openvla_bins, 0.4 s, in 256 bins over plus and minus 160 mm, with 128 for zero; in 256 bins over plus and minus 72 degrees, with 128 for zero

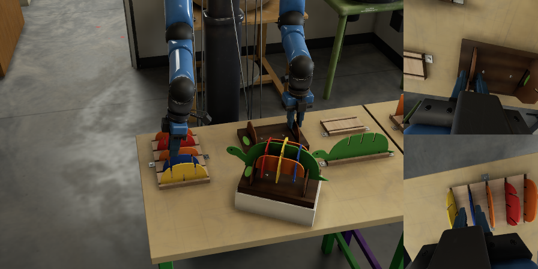R -91 48 1435, -15 80 58, -19 -60 78, 22. L 324 -40 1578, 2 79 62, -98 14 -13, 22. Base. Camera 1017, -2 -79 -61

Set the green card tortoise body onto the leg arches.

128 128 128 128 128 128 60 129 116 119 128 128 128 60 128 128 128
